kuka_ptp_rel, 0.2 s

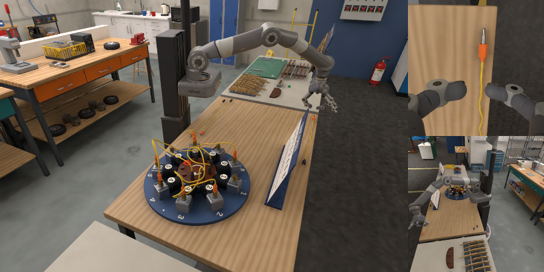R joints -11 65 12 57 -33 68 18, 755 209 935, 2 -1 -100, 97 -22 3, 24, tips 0 -25 158, 30 124 157, 0 22 160, -30 125 157. Torso joints 869. Base. Camera 422 -1298 1644, -21 80 -56, 97 25 0

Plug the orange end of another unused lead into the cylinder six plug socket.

PTP_REL {A1 -1.05, A2 5.26, A3 -0.03, A4 -7.49, A5 -0.65, A6 2.59, A7 -3.12}
GRIP(23.7)
